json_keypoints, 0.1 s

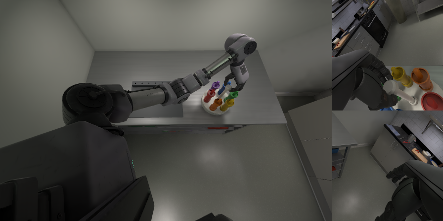R 486 -386 1225, 0 0 -100, 100 0 0, 96, tips 15 -12 123, 26 105 124, 5 106 125, -16 106 122, -40 102 103. L 640 253 1066, 0 1 -100, -32 95 1, 29, tips 14 -22 125, 22 -67 126, 5 -66 126, -12 -43 55, -28 -40 51. Base. Head 69 69. Camera 180 52 1613, 13 34 -93, 93 -36 0
{"right": {"points": [485.9, -386.0, 1345.3, 427.9, -386.0, 1225.3, 543.9, -386.0, 1225.3], "thumb": [15.0, -12.1, 123.1], "index": [25.9, 105.4, 124.4], "middle": [5.0, 106.3, 125.3], "ring": [-16.1, 106.2, 121.7], "little": [-39.7, 102.0, 103.2]}, "left": {"points": [640.2, 252.8, 1186.4, 631.8, 276.8, 1066.6, 647.6, 230.1, 1066.2], "thumb": [13.7, -22.2, 124.7], "index": [22.2, -66.7, 126.4], "middle": [5.0, -66.5, 125.6], "ring": [-11.8, -42.6, 55.5], "little": [-27.7, -39.8, 50.7]}, "base": [0.0, 0.0, 0.000], "head": [1.199, 1.199]}

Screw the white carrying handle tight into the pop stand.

{"right": {"points": [485.8, -386.1, 1345.3, 427.8, -386.0, 1225.3, 543.8, -386.1, 1225.4]}, "left": {"points": [640.7, 253.9, 1185.4, 619.7, 278.0, 1065.6, 660.4, 230.7, 1065.2], "thumb": [14.7, -16.2, 123.7], "index": [23.2, -75.7, 125.3], "middle": [5.0, -74.5, 125.6], "ring": [-11.8, -41.6, 60.5], "little": [-27.7, -38.8, 54.7]}}
